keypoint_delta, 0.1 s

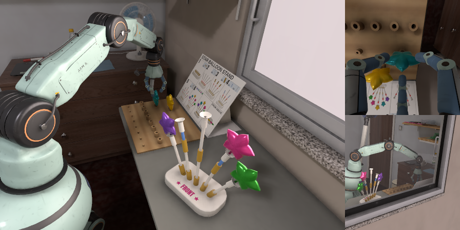R -82 548 1049, 0 100 0, 16 0 99, 58, tips 0 -37 146, 32 18 146, -32 18 147. Base. Camera 652, 2 56 83, 100 -3 0

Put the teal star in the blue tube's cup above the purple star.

R500525500500501495501500504t500500500i500500500m500500500 B500500500
